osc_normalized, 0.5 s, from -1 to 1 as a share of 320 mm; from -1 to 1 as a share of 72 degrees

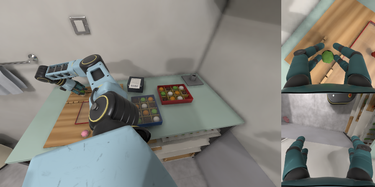R 483 -204 244, 0 0 -100, 0 100 0, 112, tips 19 -66 131, 19 66 131, -19 66 131, -19 -66 131. L -112 715 79, 49 23 -84, 42 -91 0, 20, tips 19 19 129, 19 -17 129, -19 -24 131, -19 22 131. Base. Head 70 44. Camera 80 79 560, 25 67 -70, 94 -35 0

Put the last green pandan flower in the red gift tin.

[0.001, -0.001, 0.000, 0.000, 0.000, 0.000, -1.00, 0.000, 0.000, 0.000, 0.000, 0.000, 0.000, 0.000, 0.000, 0.000, 0.000, 0.000, 0.000, 0.339, -0.136, 0.094, 0.000, -0.002, -0.188, 0.65, 0.000, 0.000, 0.000, 0.000, 0.000, 0.000, 0.000, 0.000, 0.000, 0.000, 0.000, 0.000, 0.000, 0.000, 0.000, 0.000, 0.000]
